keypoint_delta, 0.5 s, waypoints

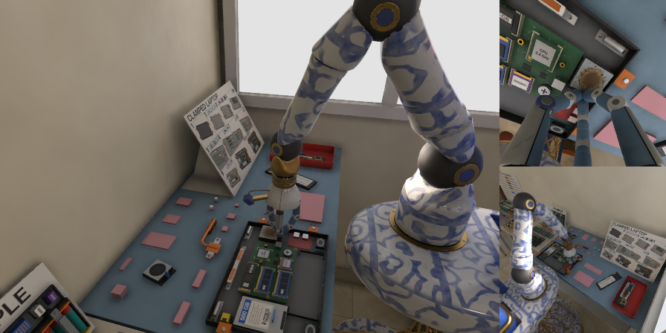R 82 568 653, 0 100 0, 26 0 97, 3, tips 0 -11 147, 8 4 146, -7 4 146. Base. Camera 1401, 0 50 87, 100 0 0

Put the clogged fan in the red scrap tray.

R500475500501500504499500495t500505497i494496497m506496496 B500500500
